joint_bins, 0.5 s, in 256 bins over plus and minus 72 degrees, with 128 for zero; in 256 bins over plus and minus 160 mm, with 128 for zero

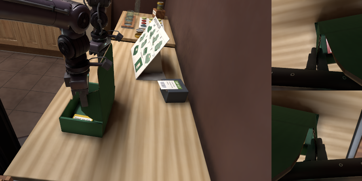R joints 92 33 -108 99 -71 -6 139, 480 -126 181, 8 0 -100, 29 -96 2, 2. L joints 91 34 -108 101 -71 -7 142, 472 133 181, 8 0 -100, -24 -97 -2, 2. Torso joints 869. Base. Camera 664 -585 608, -3 80 -60, 99 11 11

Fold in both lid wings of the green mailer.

119 134 125 156 137 79 179 0 112 132 133 153 130 76 179 1 122 128 128 128
